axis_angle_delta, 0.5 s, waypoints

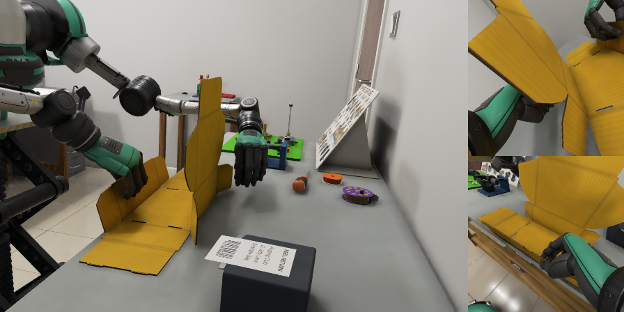R 430 -45 56, -10 41 -90, 96 27 2, 0, tips 16 43 123, 21 56 125, 4 56 124, -13 53 121, -28 55 109. L 648 100 53, 9 -37 -93, -22 90 -38, 0, tips 13 -49 120, 24 -48 124, 3 -52 125, -12 -51 121, -27 -53 110. Base. Camera 818 -753 344, -21 94 -26, 97 24 8

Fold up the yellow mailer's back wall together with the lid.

right position: 1.3 0.2 0.2; rotation: -0.45 0.89 -0.09 12.8; gripper: 0.1; thumb: 0.4 3.1 -1.7; index: -0.1 -1.6 -0.7; middle: 0.1 -1.1 -0.6; ring: 0.1 -0.4 -0.2; little: 0.0 0.0 0.0
left position: 0.0 0.0 0.0; rotation: 0.51 -0.85 -0.16 0.1; thumb: 0.0 0.7 0.2; index: -0.1 -0.4 0.2; middle: 0.0 0.0 0.1; ring: 0.0 -0.1 0.0; little: 0.0 -0.1 0.0
base: 0.0 0.0 0.0
